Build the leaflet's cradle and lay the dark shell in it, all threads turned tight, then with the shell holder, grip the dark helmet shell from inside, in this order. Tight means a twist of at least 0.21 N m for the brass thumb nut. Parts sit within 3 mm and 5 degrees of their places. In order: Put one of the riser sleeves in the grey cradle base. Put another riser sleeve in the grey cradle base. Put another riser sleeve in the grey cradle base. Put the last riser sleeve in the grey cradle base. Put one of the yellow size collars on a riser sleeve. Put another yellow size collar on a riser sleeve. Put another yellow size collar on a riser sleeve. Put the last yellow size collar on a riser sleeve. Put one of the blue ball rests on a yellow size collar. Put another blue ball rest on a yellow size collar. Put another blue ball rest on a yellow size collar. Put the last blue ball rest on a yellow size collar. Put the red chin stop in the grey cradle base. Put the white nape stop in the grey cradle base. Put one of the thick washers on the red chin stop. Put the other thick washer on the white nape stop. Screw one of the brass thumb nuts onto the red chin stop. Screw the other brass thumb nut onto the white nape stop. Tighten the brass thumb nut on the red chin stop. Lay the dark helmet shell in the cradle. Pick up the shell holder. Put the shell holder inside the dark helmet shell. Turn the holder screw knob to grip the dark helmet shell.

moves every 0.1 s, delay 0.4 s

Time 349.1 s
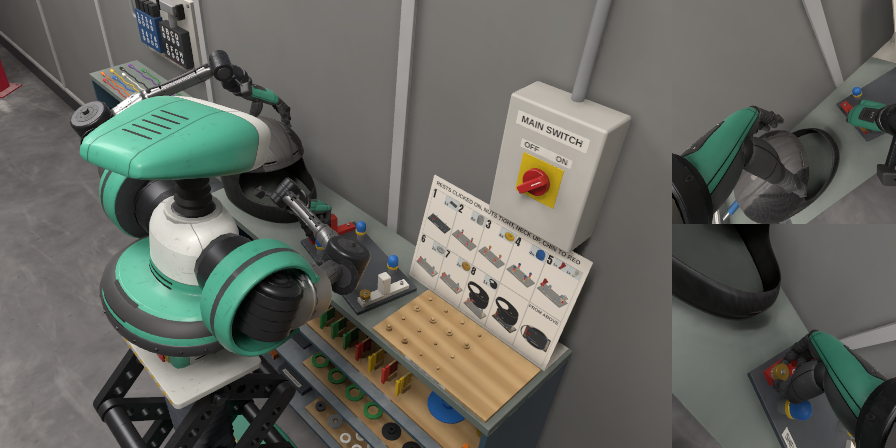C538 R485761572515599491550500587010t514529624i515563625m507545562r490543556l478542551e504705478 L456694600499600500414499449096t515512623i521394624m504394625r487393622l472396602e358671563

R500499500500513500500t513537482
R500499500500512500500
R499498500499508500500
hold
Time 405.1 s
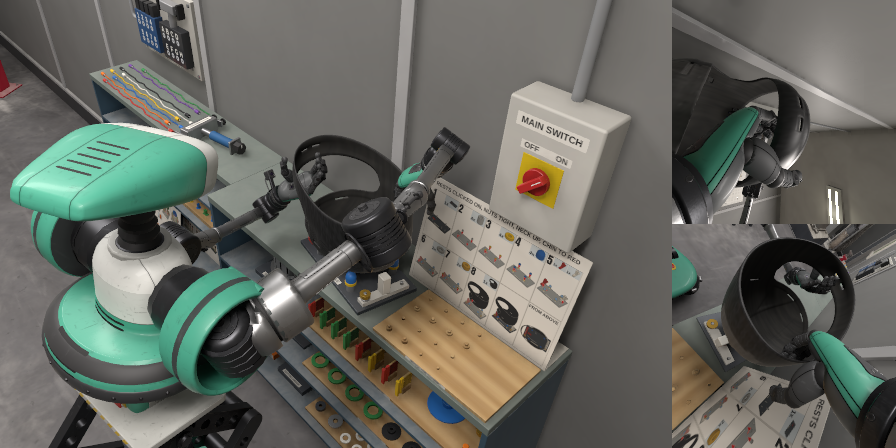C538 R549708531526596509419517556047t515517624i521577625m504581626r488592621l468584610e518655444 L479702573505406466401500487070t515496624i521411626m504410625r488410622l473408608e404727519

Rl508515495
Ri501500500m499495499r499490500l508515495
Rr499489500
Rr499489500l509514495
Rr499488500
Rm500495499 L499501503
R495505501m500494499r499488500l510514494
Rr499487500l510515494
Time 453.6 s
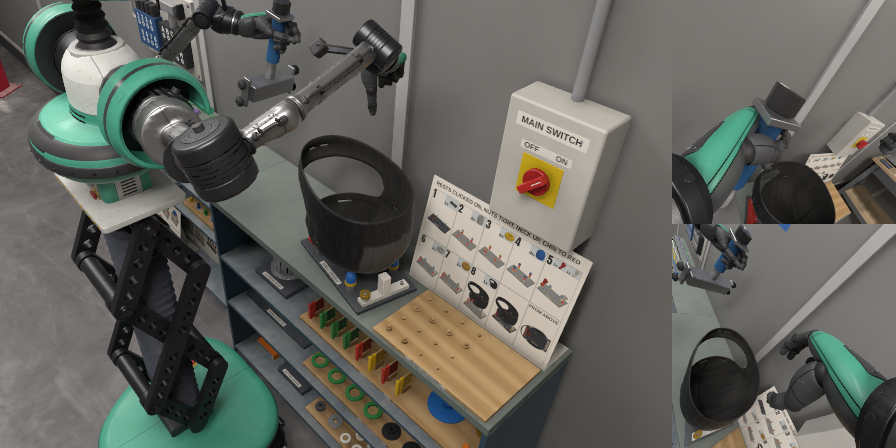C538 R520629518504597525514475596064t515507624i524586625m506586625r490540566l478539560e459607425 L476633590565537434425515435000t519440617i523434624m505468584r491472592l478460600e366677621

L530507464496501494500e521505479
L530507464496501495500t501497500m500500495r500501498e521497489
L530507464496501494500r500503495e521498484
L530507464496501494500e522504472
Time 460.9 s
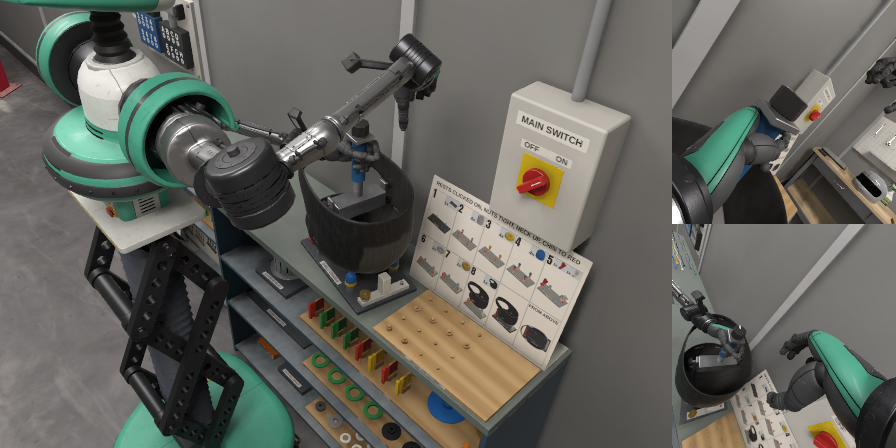C538 R533629503504597525514475596064t515507624i524586625m506586625r490540566l478539560e473607410 L519678533546507411413526457000t519440619i523434624m505466579r491476588l479464596e399675597

R486511538497467500500
R489512536496467500500e556564557 L502499501
R488512535496467499500
R485510535496466498500
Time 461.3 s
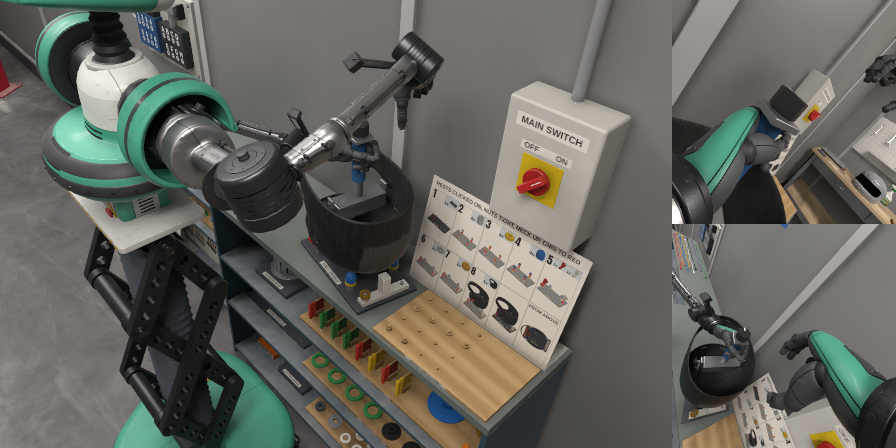C538 R530631509500597523496477597064t515507624i524586625m506586625r490540566l478539560e482614415 L519677532546506411414526457000t519440619i523434624m505466579r491476588l479464596e399675596

R484510532496465498500e526516561
R485510530496465497500
R487511528497465497500e514499553 L499498500
R488512526498465497500e510492546
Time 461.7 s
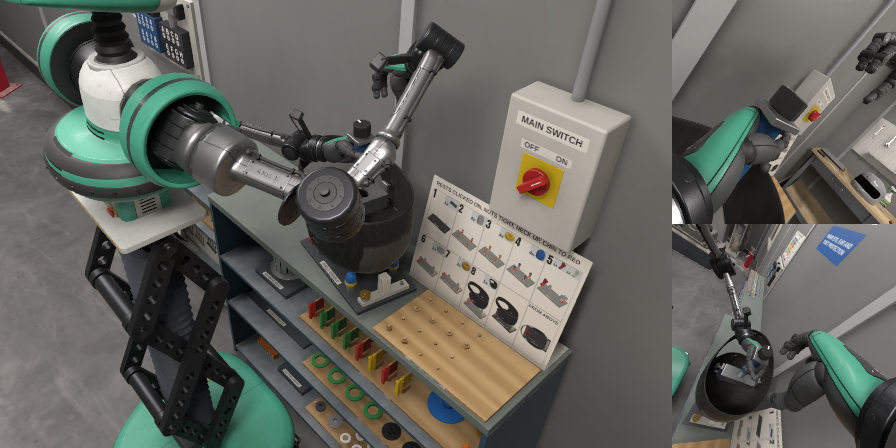C538 R526636523491598516451482585064t515507624i524586625m506586625r490540566l478539560e502635439 L520678532546505411413525457000t519440619i523434624m505466579r491476588l479464596e399675596

R490512523498466497500e507483539
R490512521498466496500e505476535
R490511519499466495500e503465529
R490511517500466495500e500457525 Le499499502
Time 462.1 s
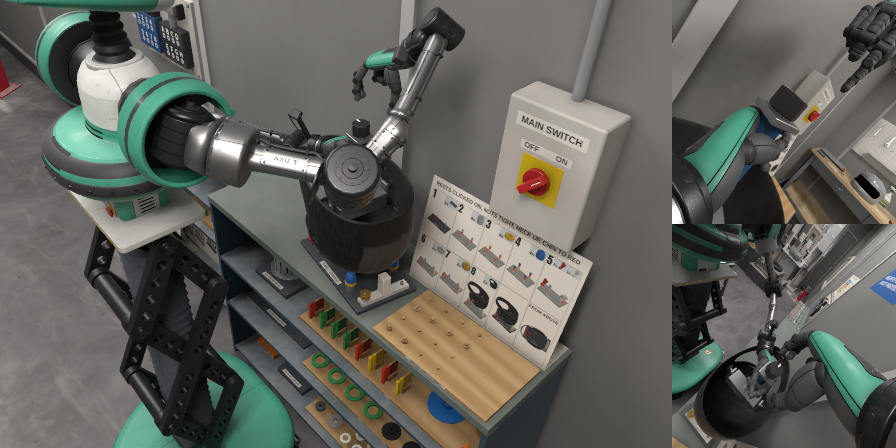C538 R520641535489599507415487551064t515507624i524586625m506586625r490540566l478539560e508635462 L520678532546505411414525457000t519440619i523434624m505466579r491476588l479464596e399675596

R491511514500466496500e496453525
R493513512501466496500e492455525
R495513509501466495500e490461526
R496514507501467496500e489471525
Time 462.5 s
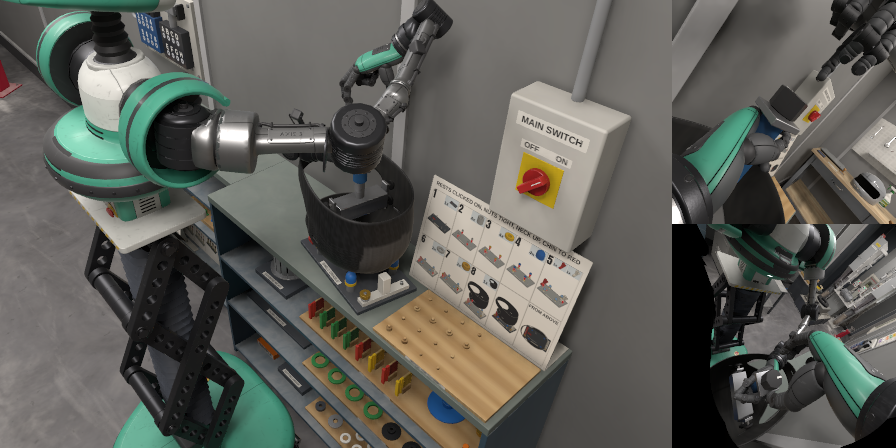C538 R517646543493600500400493504064t515507624i524586625m506586625r490540566l478539560e509622475 L520678532546505411413525457000t519440619i523434624m505466579r491476588l479464596e399675596

R496515505501473497500e492484518
R497516503501481498500
R498511501501490498500
hold
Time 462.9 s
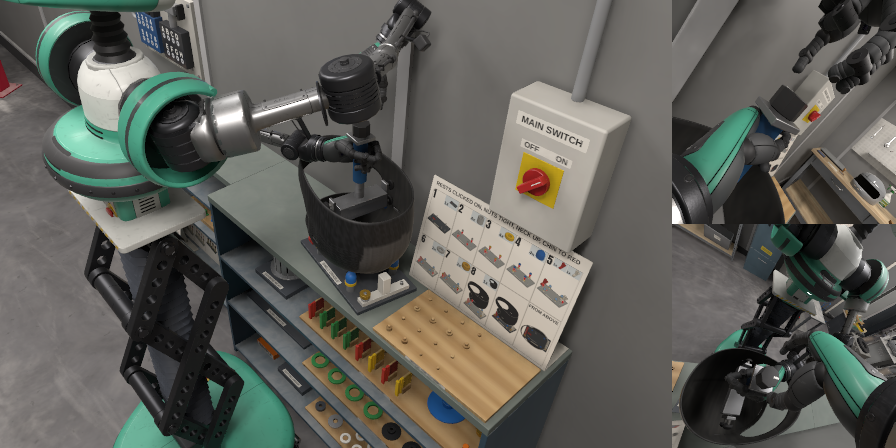C538 R515652547498600499410498457064t515507624i524586625m506586625r490540566l478539560e506606486 L520678532546505411413525457000t519440619i523434624m505466579r491476588l479464596e400675596

hold
R498499500500500500500
hold
hold
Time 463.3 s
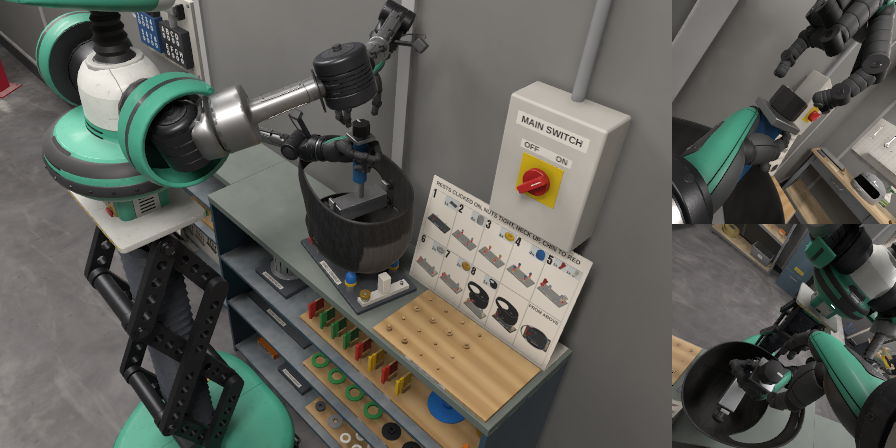C538 R514656548501600500419501442064t515507624i524586625m506586625r490540566l478539560e505605488 L520678532546505411413525457000t519440619i523434624m505466579r491476588l479464596e400675596

hold
hold
R500505498t500506500i500495500m500495500
R501510496
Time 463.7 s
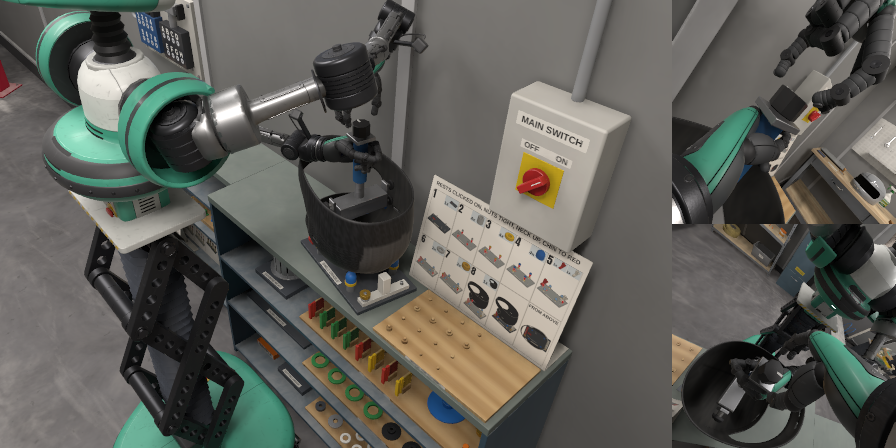C538 R514656548501600500419501442064t515507624i524586625m506586625r490540566l478539560e505605488 L520678532546505411413525457000t519440619i523434624m505466579r491476588l479464596e400675596

R501513496t500506500i500495500m500495500
R501512496t500505500i500495500m500495500
R500508497i500495500m500495500
Rt500504500i500495500m500495500
Rt500504500i500495500m500495500
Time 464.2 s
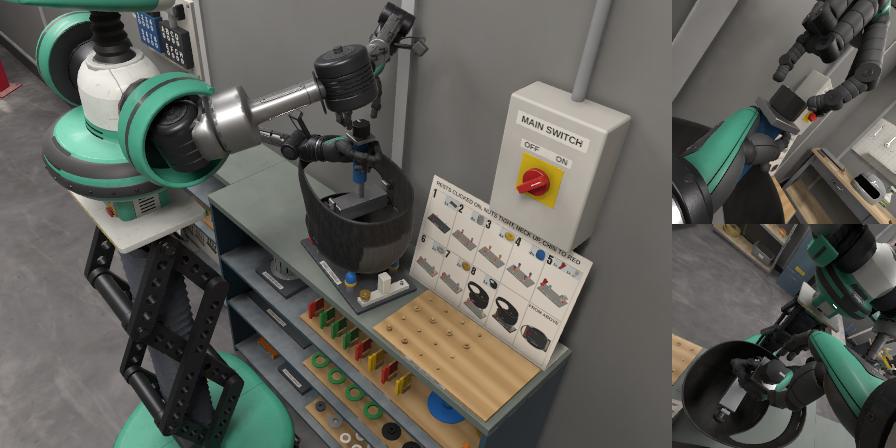C538 R515659547501600500419501441055t515512624i524582625m506582625r490540566l478539560e506607487 L520678532546505411413525457000t519440619i523434624m505466579r491476588l479464596e399675596

Rt500504500i500495500m500495500
Rt500503500i500495500m500495500
Rt500504500i500495500m500495500
Ri500494500m501500500
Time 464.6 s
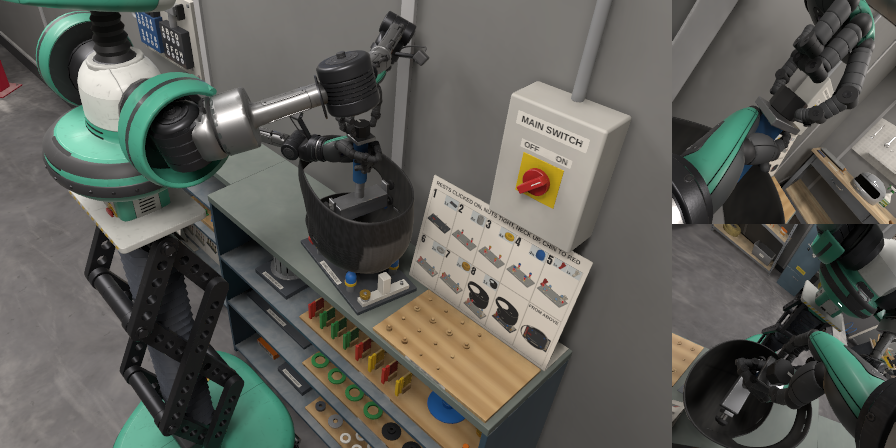C538 R515662546501600500419501442044t515517624i524576626m506576625r490540566l478539560e506608487 L520678532546505411413525457000t519440619i523434624m505466579r491476588l479464596e399675596

Rt500505499i500497499m500498499
Rt501517497i499492498m500492498r500500498l501500498
R499499500500504500500t502526492i498487496m499487495r500500497
R499499500500522500500t502521495i498489497m500490497l501501497e502499489
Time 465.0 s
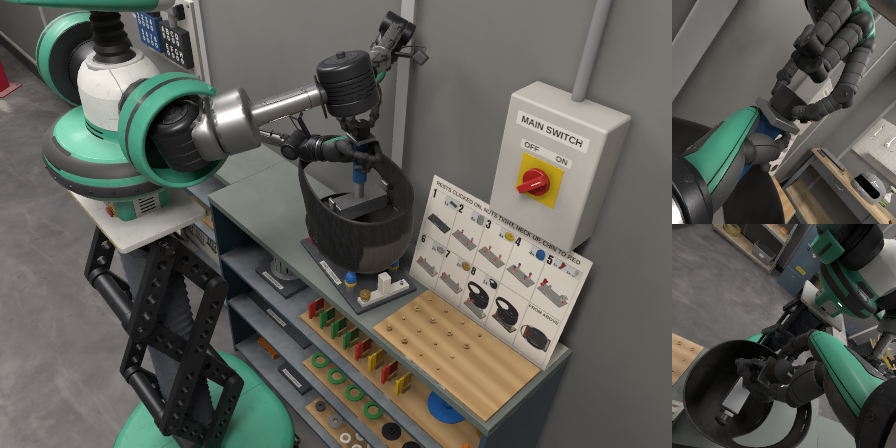C538 R515662546501600500419501442036t515520624i524571626m506572625r490540566l478539560e506608487 L520678532546505411413525457000t519440619i523434624m505466579r491476588l479464596e400675596

R499499500500542500500t502522494i498487497m500488496r500500497
R500499499501553501500t505525494i498486497m500487496r500500497l501500498e505499462
R500499499501555501500t506528492i498485496m499485495r500500497l500500498
R500499499501556500500t507530490i497484495m499484494r500500497l500500498
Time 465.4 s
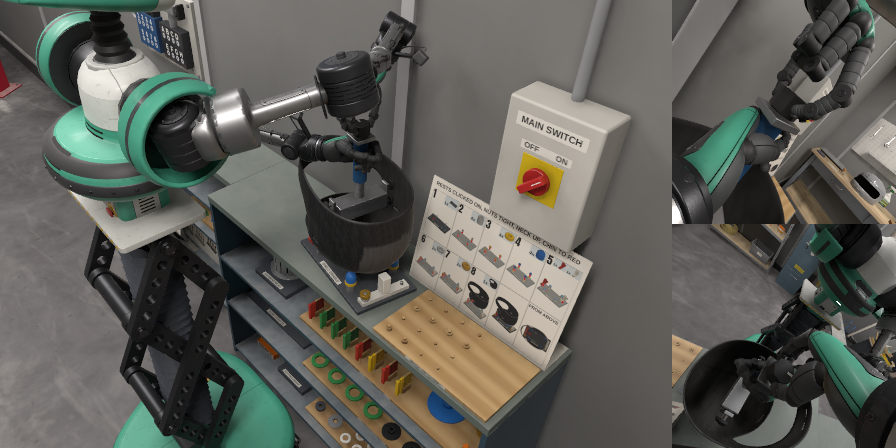C538 R515662547501600500412501452033t513522624i524570625m506571625r490540563l479539557e506608485 L520678533546505411413525457000t519440619i523434624m505467579r491475588l479464596e400675596

R499499499501556500500t507530490l500500498e497500448
R499498500502556500500r500501497l500501498
R499498500502555500500l500501498e489498450
R500498500502555500500
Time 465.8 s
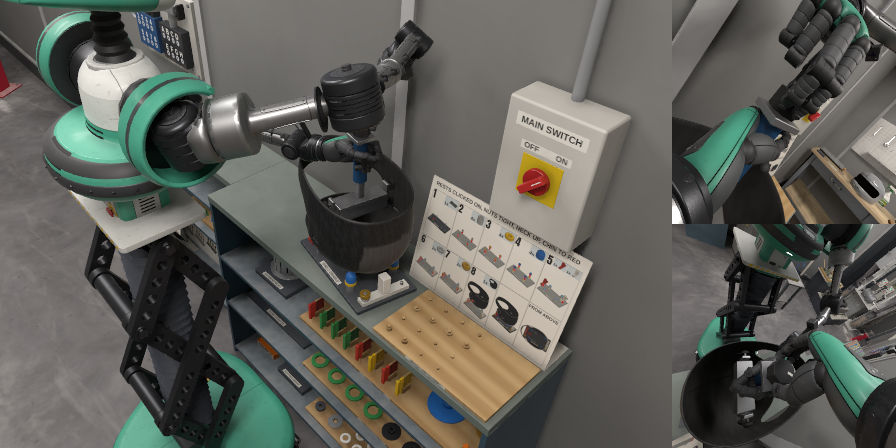C538 R515662546501600499403501526032t513522624i524569625m506570625r490540560l479540555e508608468 L520678532545505411413525457000t519440619i523434624m505467579r491476588l479464596e400674596

R500498499501555500500
R499499500502551501500i498483495m499485495r500501499l500501499e487495472
R499498501502546501500
R499498501501543500500e493495488
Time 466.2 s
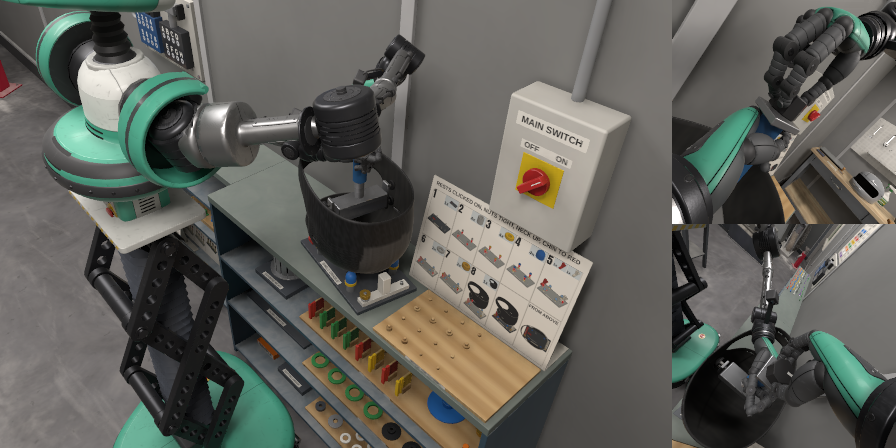C538 R515662546501600499451501587032t515523624i524570625m506570625r490541557l478541552e504607448 L520678532545505411413525457000t519440618i523434624m505467579r491476588l480464596e400674596

R499499501500543500500r499501499e499503496
R499499500500545500500e504509503
R500499500500549500500
R500499500501554500500
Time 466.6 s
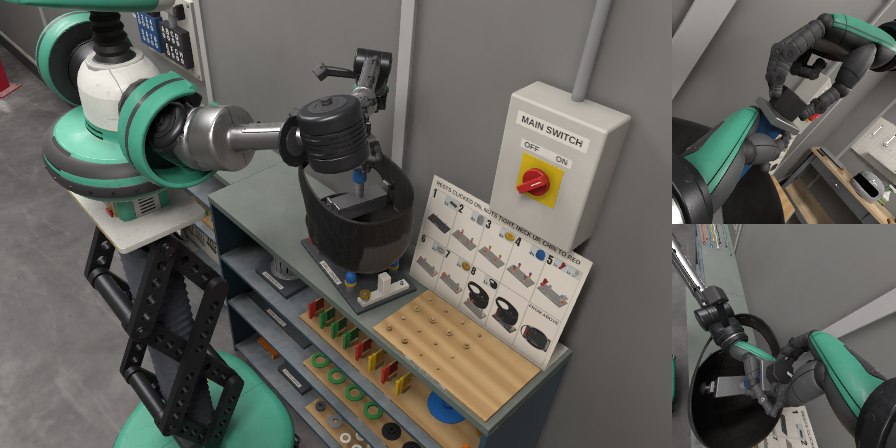C538 R515662546500600500516500599032t515522624i525570625m505569625r490542557l478542551e500605439 L520678532545505411413525458000t519440618i523434624m505467579r491476588l480464596e400674596

R499499501501556500500
R499499502500556500500
R500499501499556500500
R499500501499556500500t508531490r500501500e503482558
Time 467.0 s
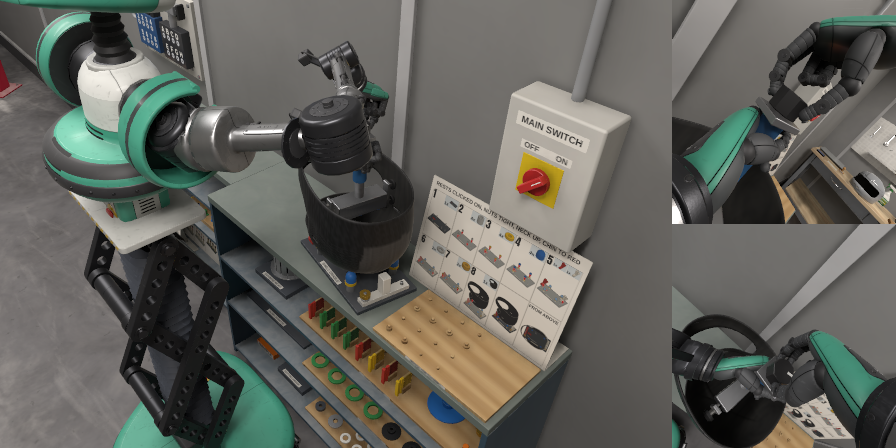C538 R515662546500600500575500566032t514522624i525569625m505569625r490542556l478542551e502605444 L520678532545505411413525457000t519440618i523434624m505467579r491476588l480464596e400675596

R499500500499557500500e498483557
R499499500499557500500
R499500500499556501500e495497548
R499499500499556501500e491493543
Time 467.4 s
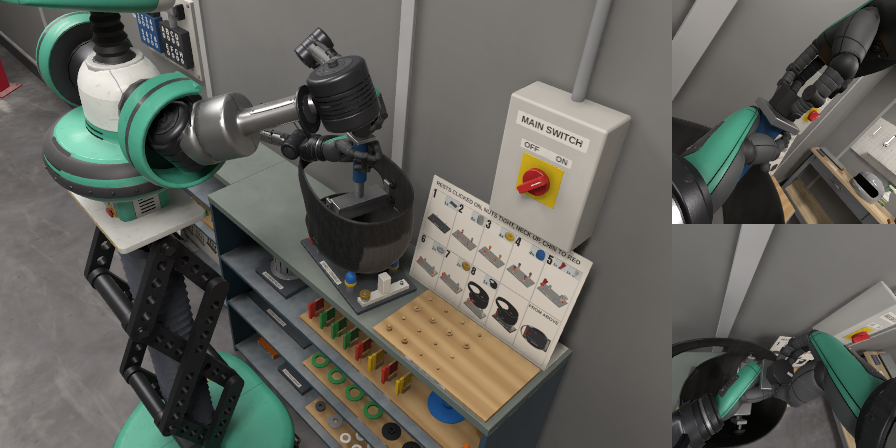C538 R515662546500600501600500494032t514522624i525569625m505569625r490542556l478542551e504598464 L520678533545505411413525457000t519440619i523434624m505467579r491476588l480464596e400674596

R499499500499556501500e487489539
R498499500499554501500e486489534
R498499500499536501500
R498498500499515500500e495497510
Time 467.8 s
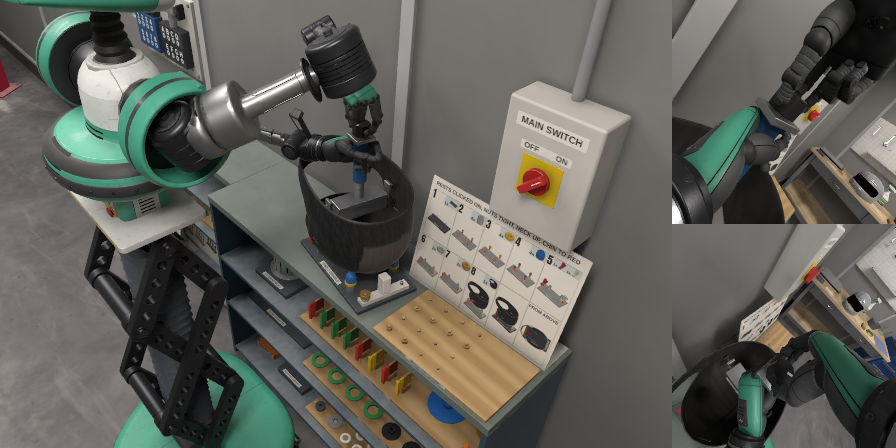C538 R515662546501600501557501418032t514522624i524569625m505569625r490543556l478542551e502594483 L520678532545505411413525458000t519440619i523434624m505467579r491476588l480464596e400674596

hold
R498499500500501501500
hold
Rt507525493i497486496m500489496
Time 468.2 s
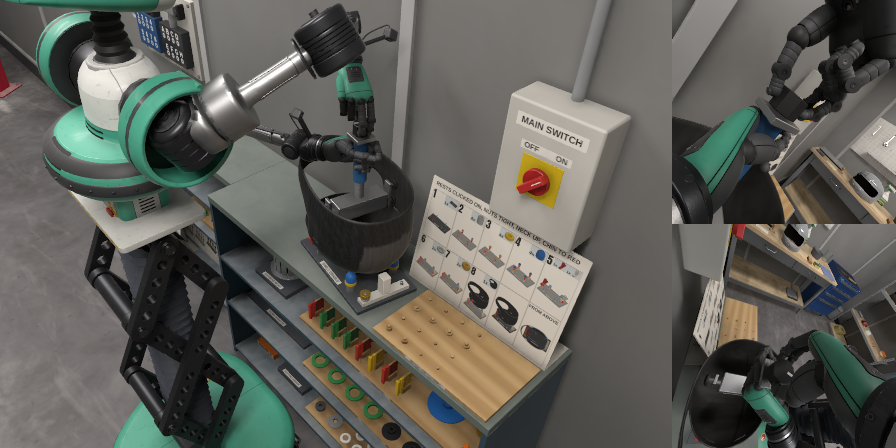C538 R515662546501600500520500402032t514522624i524569625m505569625r490543556l478542551e498591492 L520678533545505411413525458000t519440619i523434624m505467579r491476588l480464596e400674596

Rt503510498i499495499m500495499
Rt500499500i500501500m500501500
Rt500499500m500501500
Rt500498500i500501500m500501500
Rt501498500i500502500m500502500
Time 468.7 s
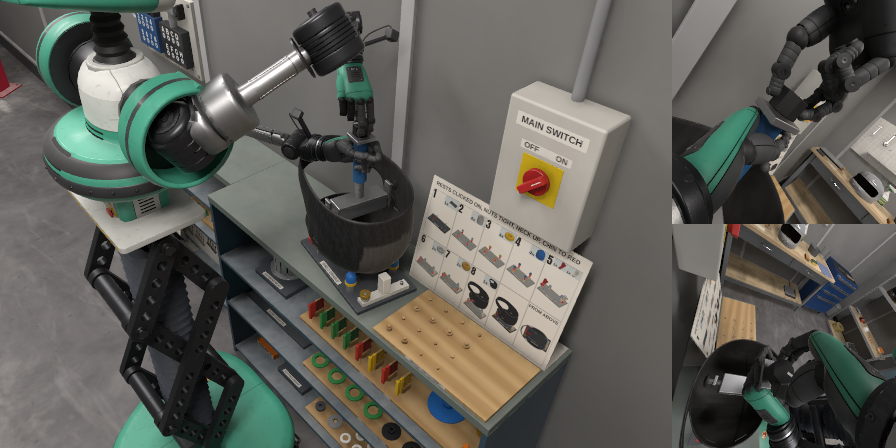C538 R515662546501600501519500402032t514522624i524570625m505570625r490543556l478542551e498591492 L520678532545505411413525458000t519440619i523434624m505467579r491476588l480464596e400674597

Rt501495500i500505500m500505500r500500501l500500501
Rt501494500i500508500m501508500r500498503l501498503
Rt501496500i499506500r500497504l501497504
Ri499503500m501503500r500497504l500499504
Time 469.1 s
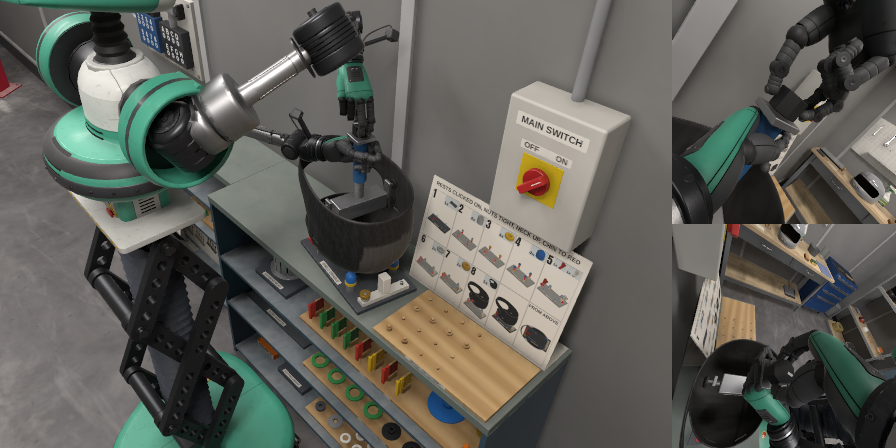C538 R515662546501600501519500402038t514519624i524572626m505572625r490543556l478542551e498591492 L520678532546505411413525457000t519440619i523434624m505467579r491476588l480464596e400675596

R499499499500498500500r500499506l500500503
R499499499500480500500m500499500l500500503
R499499500500460499500
R499499500500449499500r500500502e500487475
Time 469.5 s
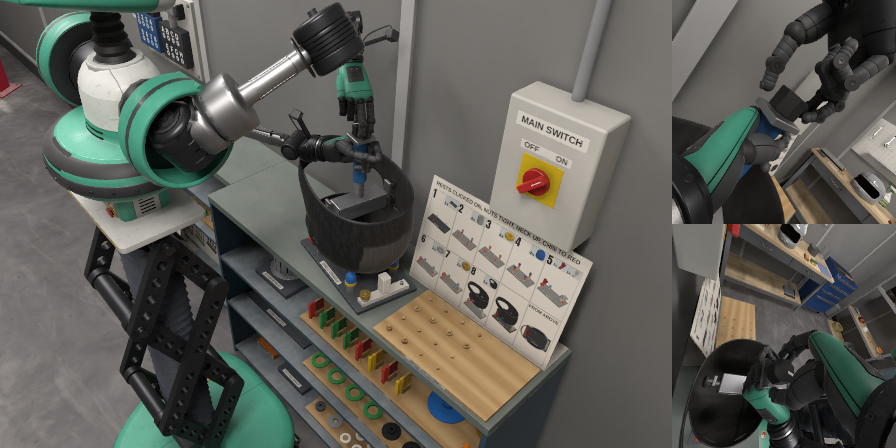C538 R515662547500600500519500402050t515514624i524579626m506580625r490540560l478539555e498591492 L520678532546505411413525457000t519440619i523434624m505467579r491476588l480464596e400675596

R498499499500446499500t500501500l501500501
R498499499500446499500l501500501
R499500499500446499500
R500499499499446499500e508514449
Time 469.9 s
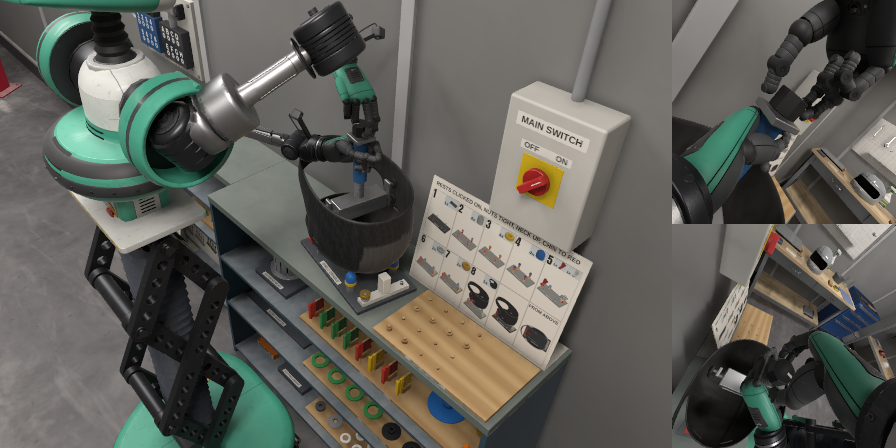C538 R515662547500600501561500421050t515514624i524579626m506579625r490540565l478539558e498588486 L520678533546505411413525457000t519440619i523434624m505467579r491476588l480464596e400675596

R499499499500446499500e509525444
R499499499500446500500e507533442
R500499499500446500500
R500499498500446499500
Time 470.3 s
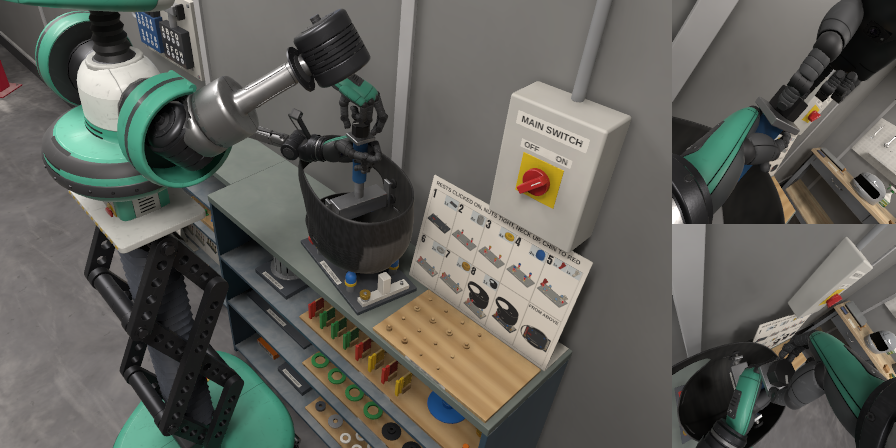C538 R515662547500600500599500487049t515515624i523579626m506579625r490540566l479539559e500589468 L520678532546505411413525457000t519440619i523434624m505467579r491476588l480464596e400675596

R500500499501446499500
R500500499501449500500e494522471
R501499500500453500500
R501499500500455500500
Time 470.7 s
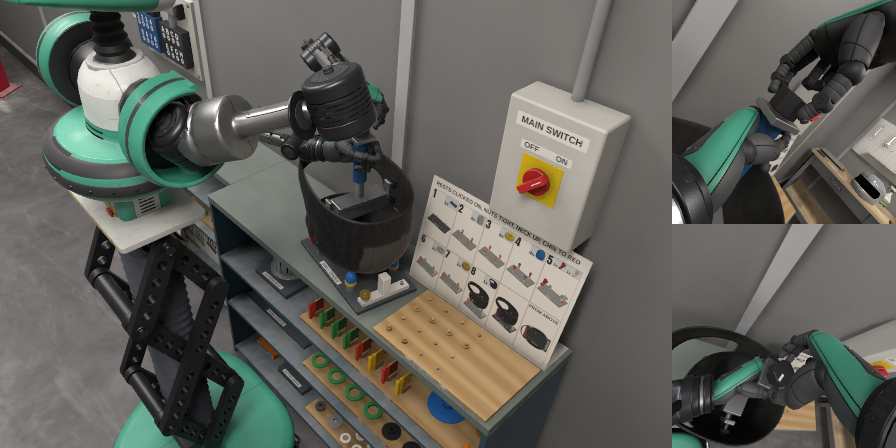C538 R515662546501600499579500561049t515515624i523579626m506579625r490540566l479539559e502602447 L520678532546505411413525457000t519440619i523434624m505467579r491476588l480464596e400675596

R500500500500454501500e505517502
R500500499500453501500
R500500499500450501500
R500499500500447501500
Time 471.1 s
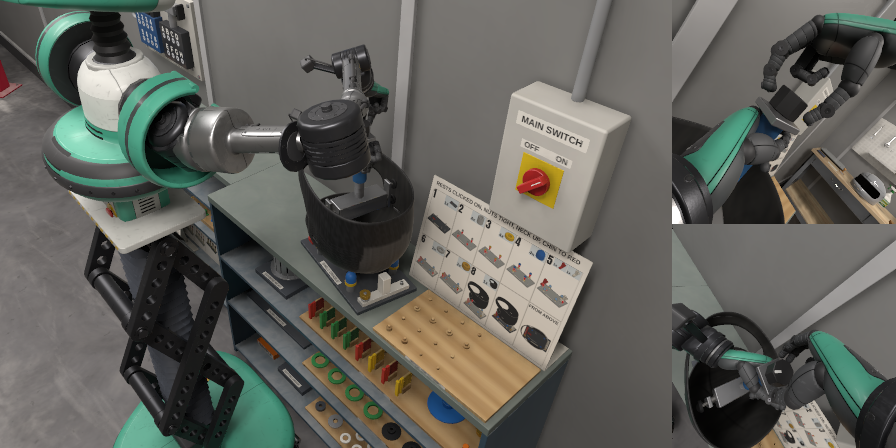C538 R515662546502600499521500598049t515515624i523579626m506579625r490540566l479539559e500609439 L520678532546505411413525457000t519440619i523434624m505467579r491476588l480464596e399675596

R499500501499446502500
R498500502499445501500
R498499501499445501500e510500551
R498499500499445501500
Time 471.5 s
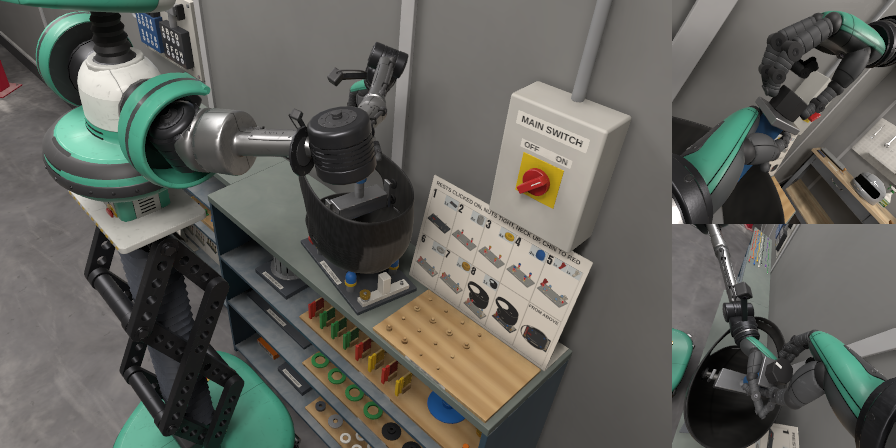C538 R515662546502600500451501587049t515515624i523579626m506579625r490540566l479539559e504613447 L520678532546505411413525457000t519440619i523434624m505467579r491476588l480464596e399675596

R498499500499446500500e503496554
R497500500498446500500e498493551
R498499500498445500500
R498499500498452500500e494495536
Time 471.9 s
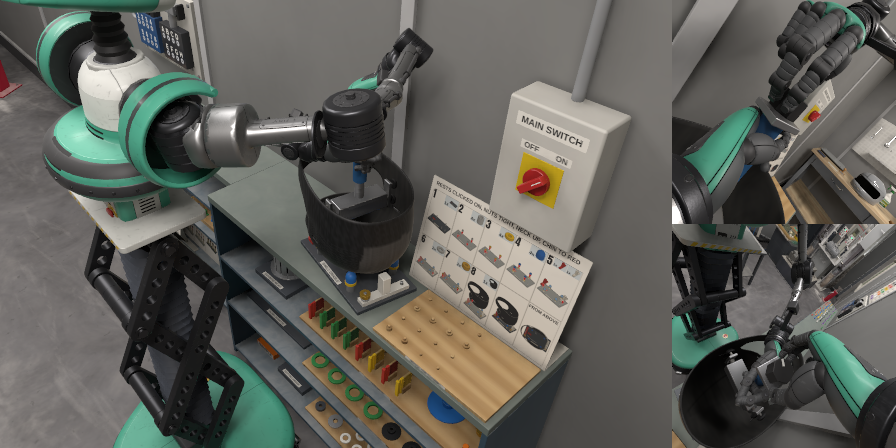C538 R515662546501600501404501527049t515515624i523579626m506579625r490540566l479539559e509614466 L520678532546505411414525457000t519440619i523434624m505467579r491476588l480464596e399675596

R498499500499472500500
R499498500499490500500
R499499499
hold
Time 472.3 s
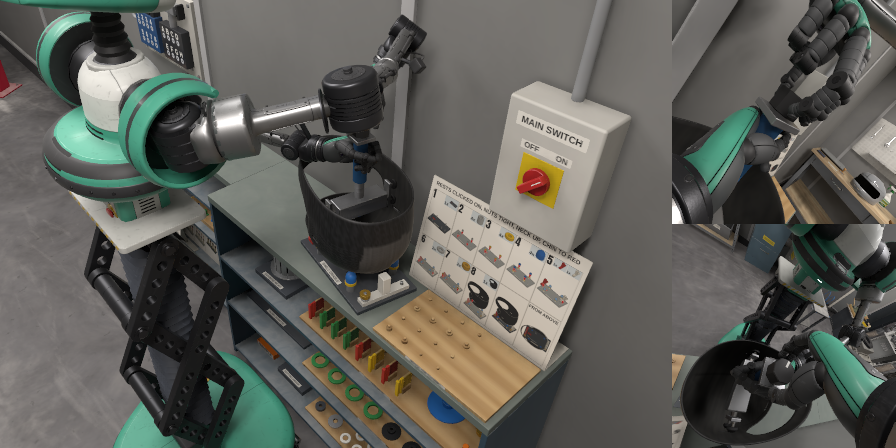C538 R515662546500600501411501454049t515515624i523579626m506579625r490540566l479539559e507612484 L520678533546505411413525457000t519440619i523434624m505467579r491476588l480464596e399675596

hold
Rt500501500i500499500m500499500
Rt500505500i500495500m500495500
hold
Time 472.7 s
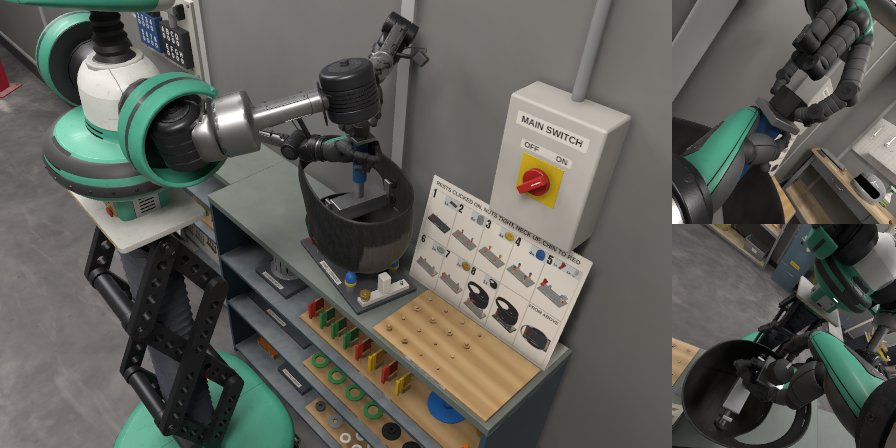C538 R515662546500600501415500447049t515515624i523579626m506579625r490540566l479539559e507611486 L520678532546505411413525457000t519440619i523434624m505467579r491476588l480464596e399675596

Rt500504500i500495500m500495500
Rt500504500i500494500m500495500
Ri500494500m500495500
Rt500504500i500499500m501500500
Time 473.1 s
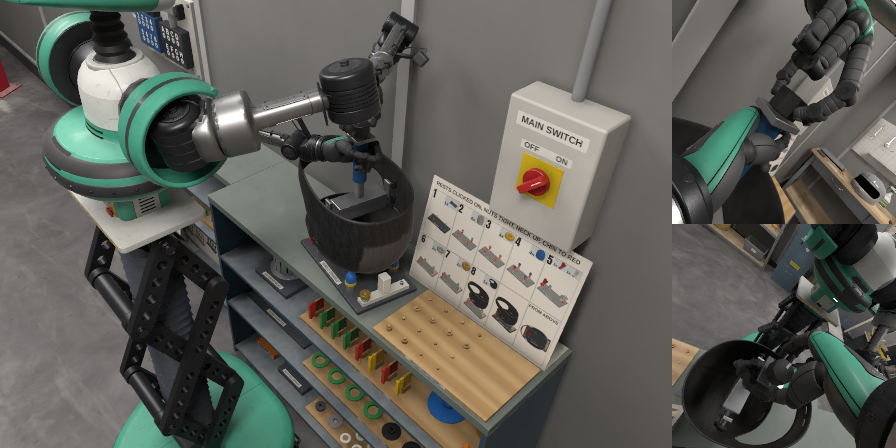C538 R515662547500600500415500447042t515518624i523575626m506575625r490540566l479539559e507611486 L520678532546505411413525457000t519440619i523434624m505467579r491476588l480464596e400675596

Rt500506499i500495499m500496499
Rt501518496i499490498m500491497r500501498l500500498
Rt502528491i498483495m499484494r500500497
Rt503529490i498483495r500500497l501500497
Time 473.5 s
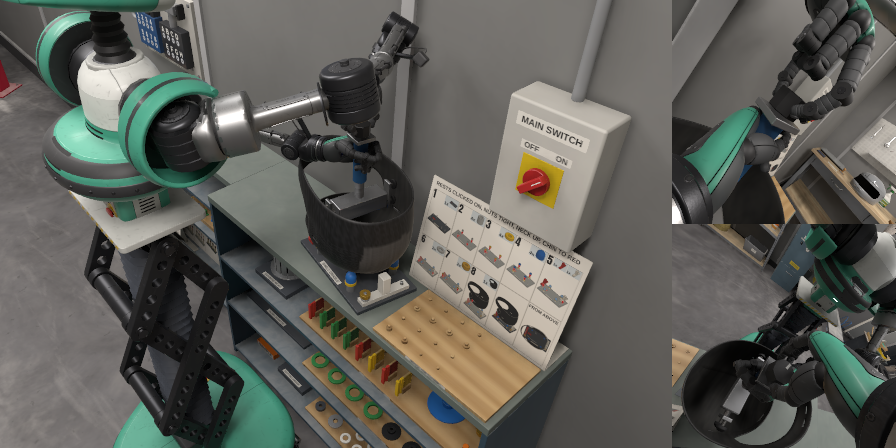C538 R515662546500600500415500447036t515521624i524573626m506573626r490540566l479539559e507611486 L520678532546505411413525457000t519440619i523434624m505467579r491476588l480464596e400675596

R499500500500515500500t503530490i498482495m499483494r500500497
R499500500500537500500r500500497l501501498
R500499499500551500500r500500497l500500498e505502463
R500499498501554500500m501486495r500500497l500500498
R500498498501555500500e500499450
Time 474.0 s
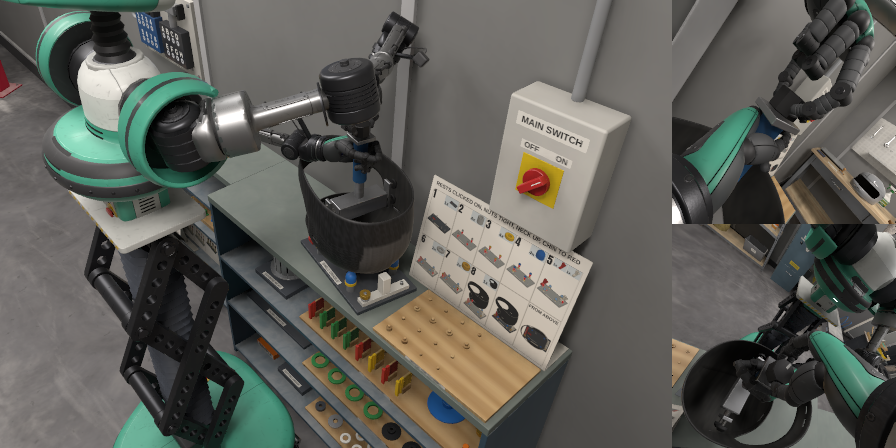C538 R515662547500600500412500453032t514523624i524571625m506571625r490540563l479540556e507611485 L520678533546505411413525457000t519440619i523434624m505467579r491476588l480464596e400675596

R499498499501555501500t508529490r500501497l500501498
R499498500501556501500
R499499500501556500500t510530490l500501498e489499449
R499499499501555500500
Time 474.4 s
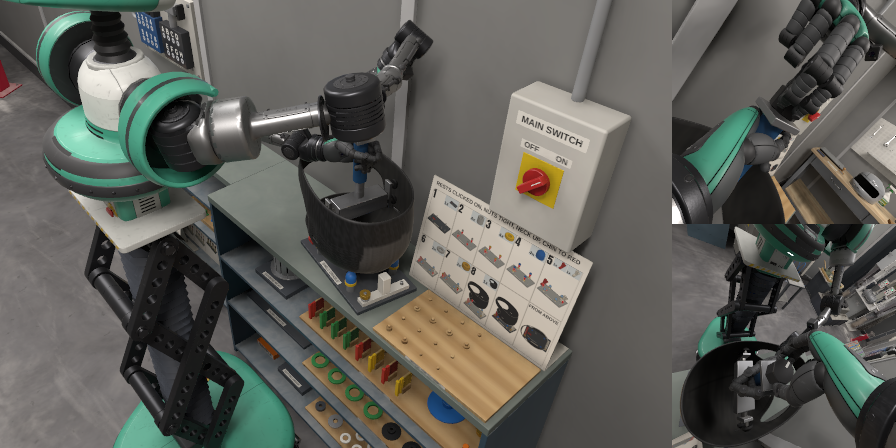C538 R515662546501600500403501525031t511524624i525570625m506569625r490540559l479540554e508612468 L520678532545505411413525457000t519440619i523434624m505467579r491476588l480464596e400675596

R499499499502555500500r500501499l500501499
R499498499502553500500
R498498500501549500500e489493478
R498499501501547500500t509530490i496483495m499486495r499502499
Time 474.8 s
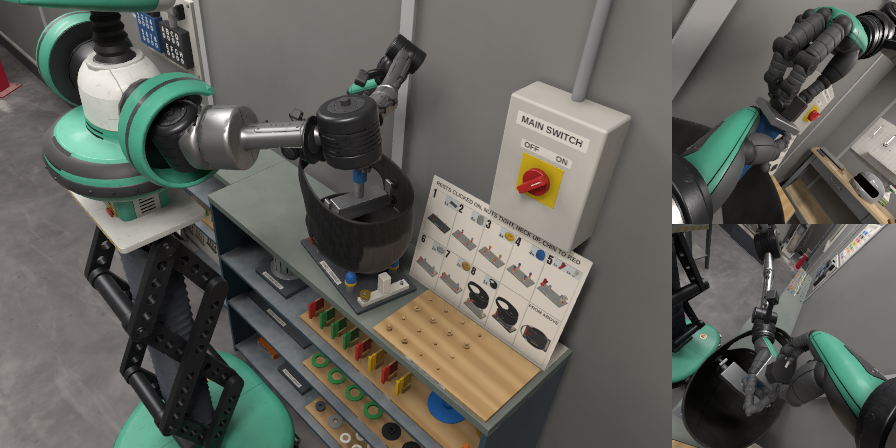C538 R515662546501600499449501586031t513524624i525570625m507569625r490541557l478541551e505612448 L520678532545505411413525457000t519440619i523434624m505467579r491476588l480464596e400675596

R498499501501546500500
R498499501501548500500e502496506
R498499501500551500500
R499499501500553499500
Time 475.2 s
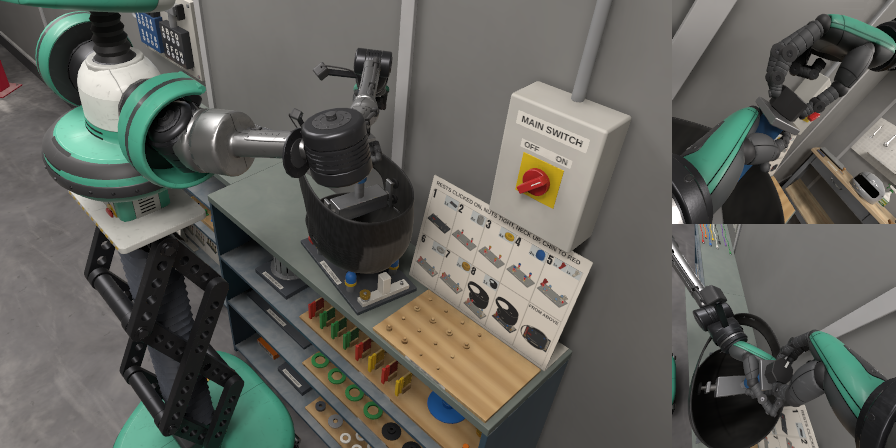C538 R515662546500600500518500598031t513524624i525570625m506569625r490542556l478542551e501610439 L520678532546505411413526457000t519440619i523434624m505467579r491476588l480464596e400675596

R499499501500555499500
R499499501500555499500e508477549
R499499502500555499500
R499499501500555500500e500478557
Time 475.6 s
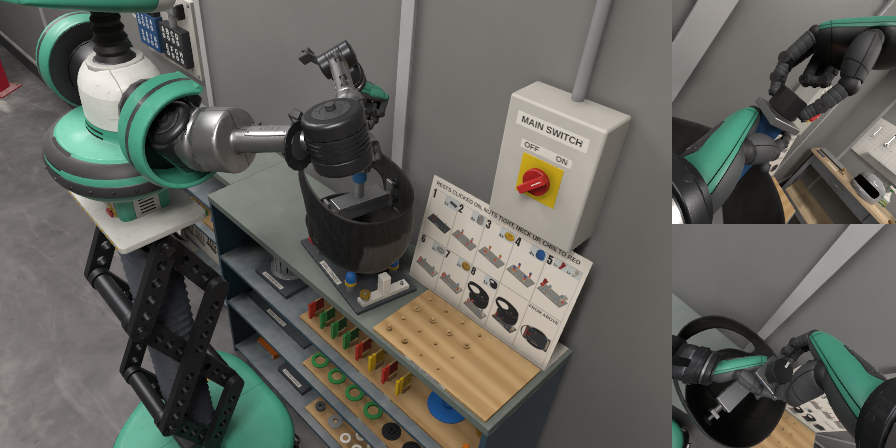C538 R515662546499600500578501563031t514523624i523570625m506569625r490543556l478542551e502607445 L520678533546505411413526457000t519440619i523434624m505467579r491476588l480464596e400675596

R499499501500556500500t510531489
R499498500499556500500e496491551
R499499500499555500500e492490547
R499499501499555500500e489489543
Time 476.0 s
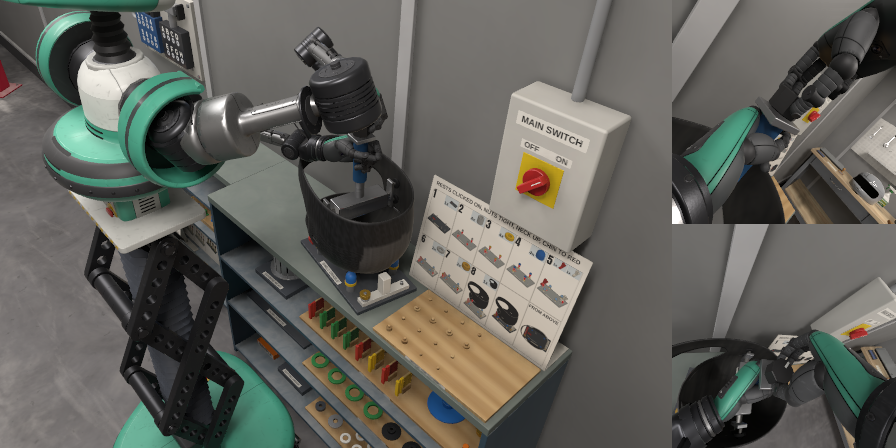C538 R515662546499600501599501490031t514523624i523570625m506569625r490543556l478542551e505598465 L520678533545505411413525457000t519440619i523434624m505467579r491476588l480464596e400674596

R500499501499555500500e487488538
R500499500499552500500e488492531
R500498500500534500500
hold
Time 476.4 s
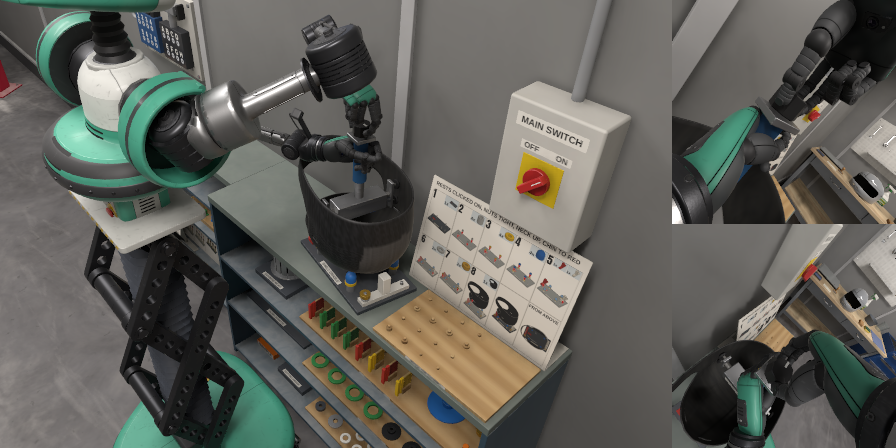C538 R515662546500600501563501422031t515523624i523570625m506569625r490543556l478542551e502594484 L520678533545505411413525457000t519440619i523434624m505467579r491476588l480464596e400674597

hold
hold
Rt506523493i498486496m500490496
Rt502508498i499495499m500496499
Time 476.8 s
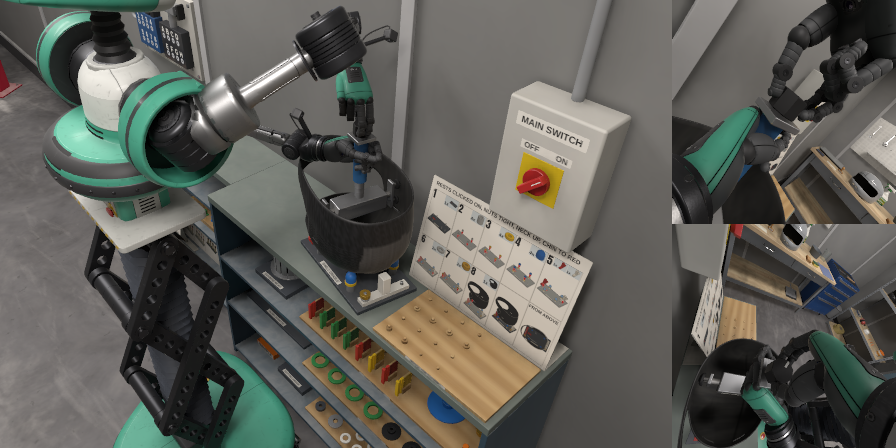C538 R515662547500600501519500402031t515524624i523571625m506569625r490543556l478542551e499592491 L520678533545505411413525458000t519440619i523434624m505467579r491476588l480464596e400674597

Rt500499500i500501500m500501500
Rt500499500i500501500m500501500
Rt501498500i500502500m500502500
Rt501498500i500502500m500502500
Rt501494500i500505500m500505500r500499501l500499501
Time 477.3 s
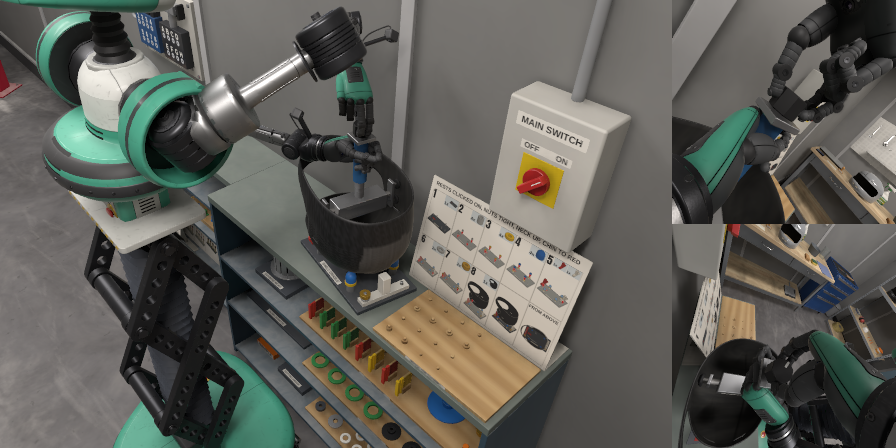C538 R515662546500600501519501402032t515523624i523571626m505569625r490543556l478542551e499592491 L520678533545505411413525458000t519440619i523434624m505467579r491476588l480464596e400674597

Rt500493501i500506500m501508500r500499502l500500503
Rt500495500m501508499r500498506l500499504
Rt500498500i500502500m501503500r500499504l501497504
R498499500500497500500r501498504l501498505
